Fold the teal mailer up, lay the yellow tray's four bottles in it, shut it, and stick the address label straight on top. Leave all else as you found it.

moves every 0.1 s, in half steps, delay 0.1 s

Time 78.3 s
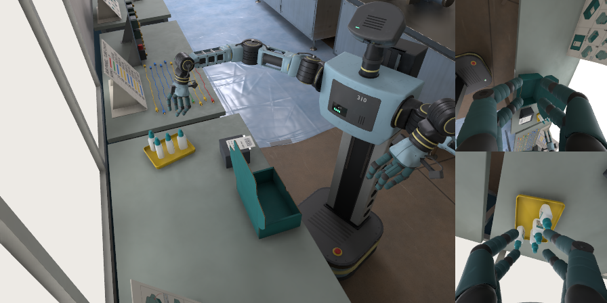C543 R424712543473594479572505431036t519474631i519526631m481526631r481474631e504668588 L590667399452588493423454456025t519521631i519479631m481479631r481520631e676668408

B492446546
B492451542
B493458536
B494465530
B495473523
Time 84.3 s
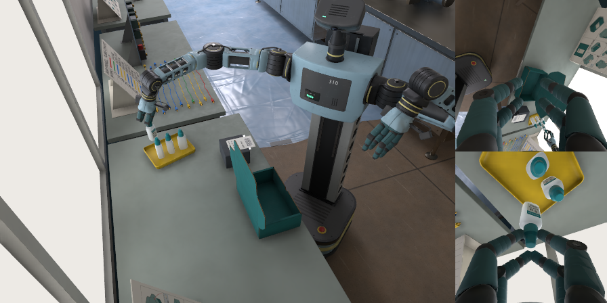C543 R396711535466594506489503401017t519483630i519516630m481505626r481495626e473664583 L594667423455588483433454441025t519521631i519479631m481479631r481520631e677668445

R595358528523430499500t499525488i500463477m500475483r500526482
R605384505524428500500
R617418476524428500500e512492532
R630454444524428500500r500525482e507488514
R639478420524428500500
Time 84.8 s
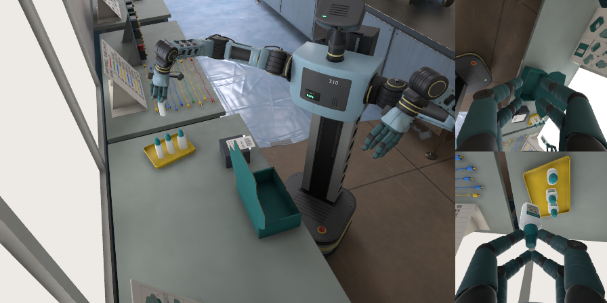C543 R417686535463593503537518409017t518483630i519516630m481505626r481495627e477663594 L594667423455588483433454441025t519521631i519479631m481479631r481520631e677668445

R646494407524428500500
R647500403524428500500t501524488m500476483
R648502401525428498500
R648502401526428501500
R648500401526428501500e494452425
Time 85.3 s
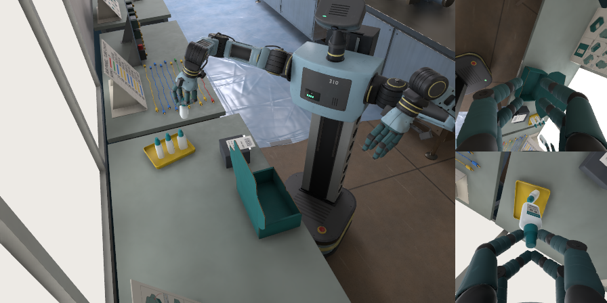C543 R446684516461592500576532443017t519483629i519516630m481505626r481495627e475658587 L595667423455588483433454441025t519521631i519479631m481479631r481520631e677668445

R648502401526428501500
R650502403526428501500
R650502403524430503500
R650502403526430504500
R648502401526428504500e532450373
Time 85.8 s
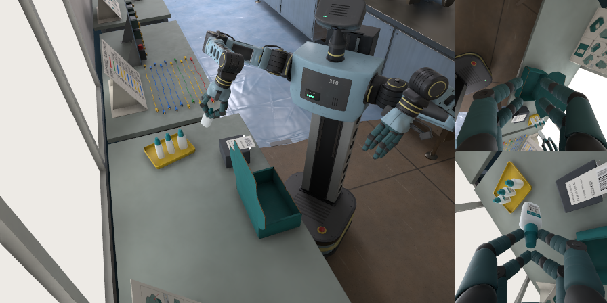C543 R476684495459591496591541493017t519483629i519516630m481505626r481495627e476648566 L595667423455588483433454441025t519521631i519479631m481479631r481520631e677668445

R650502400527428505500e551440369
R650502400527428505500e567442370
R650502403527430505500e578454369
R650504403527430505500e587472371
R647504403526430507500
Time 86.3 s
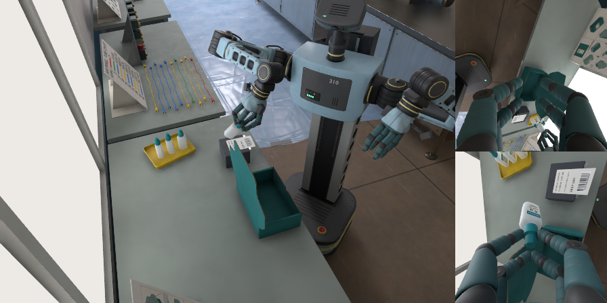C543 R506684474457590494579541546017t519483629i519516630m481505626r481495627e490637539 L595667423455588483433454441025t519521631i519479631m481479631r481520631e677668445

R643510402527428508500
R617538400532418509500
R587572398538408512500
R561600397541400514500
R549612396542396516500
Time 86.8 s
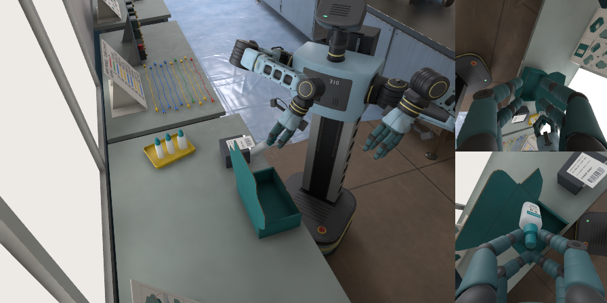C543 R531691453455589491537528589017t519483629i519516630m481505626r481495627e509642516 L595667423455588483433454441025t519521631i519479631m481479631r481520631e677668445

R543612399541398517500
R540604410538406517500
R531578434528430514500
R519548461516456509500
R509522484
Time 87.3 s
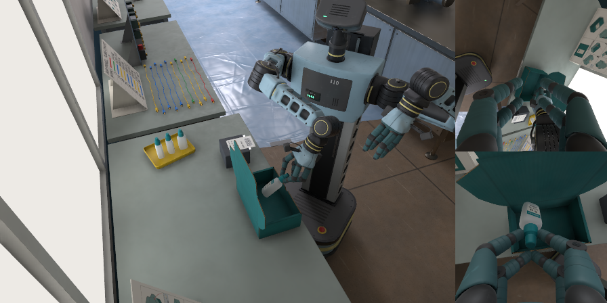C543 R539711434452587486475502597017t519483629i519516630m481505626r481495627e523654505 L595668422455588483433454441025t519521631i519479631m481479631r481520631e677668445

hold
hold
hold
hold
hold
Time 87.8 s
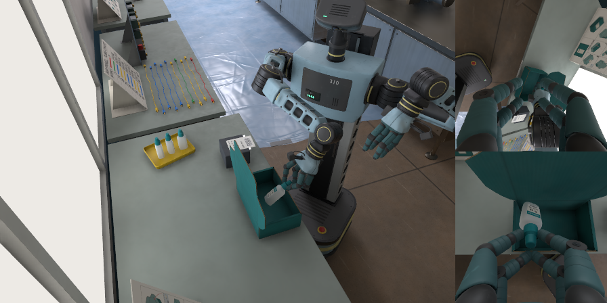C543 R539713432452587484469500595017t519483629i519516630m481505626r481495627e524655505 L595668423455588483433454441025t519521631i519479631m481479631r481520631e677668445

hold
R498500506
hold
hold
hold
R480540496
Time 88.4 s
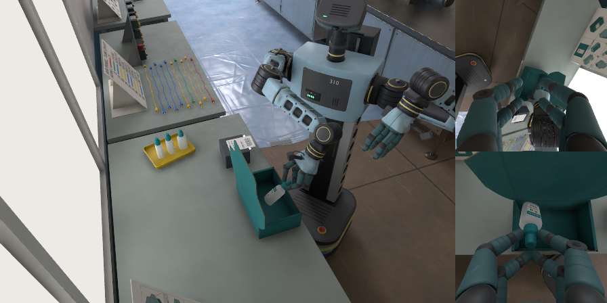C543 R539713433452587484469500595017t519483629i519516630m481505626r481495627e523655505 L595667423455588483433454441025t519521631i519479631m481479631r481520631e677668445

R464578490
R460604488
R467606492
R477604496
R484598500498500496500
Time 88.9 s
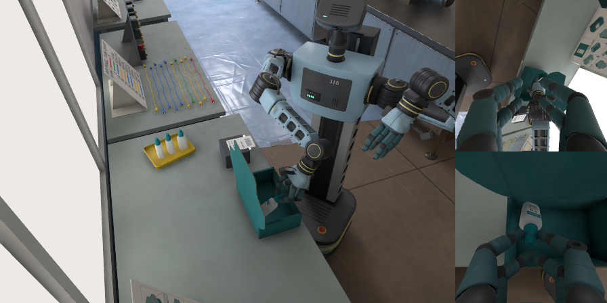C543 R532732430452587485469500595017t519483629i519516630m481505626r481495627e522665503 L595668422455588483433454441025t519521631i519479631m481479631r481520631e677668445

R496576505497498479500
R509552508494496458500
R516534512493494441500
R518528513492494434500
R514526512490494435500
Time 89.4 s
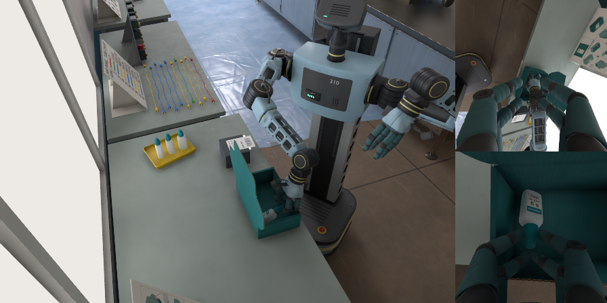C543 R535745431478596481468511594000t519493626i519503625m481505626r481495627e511671507 L595667423454587483433454441025t519521631i519479631m481479631r481520631e677668445

R511528509491492441500t499514494i500479487m500475484r500524484
R509532508494494458500t499492506i500513507m500510505r500489505
R505532507498496475500t499492505m500511505
Ri500512505r500490504
Rm500508502
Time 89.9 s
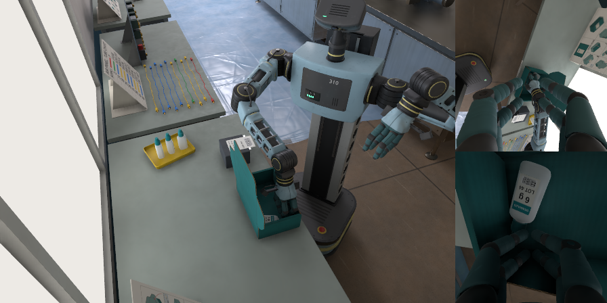C543 R537751432506597478470523592010t518486631i519512630m481513631r481487631e502678512 L595667423455588483433454441025t519521631i519479631m481479631r481520631e677668445

R500502503m500503501
Rm500501500
hold
R497502503 L498498506
R497504503t500492500i500507500m500507500r500492500 L496496507
Ri500508500m500508500
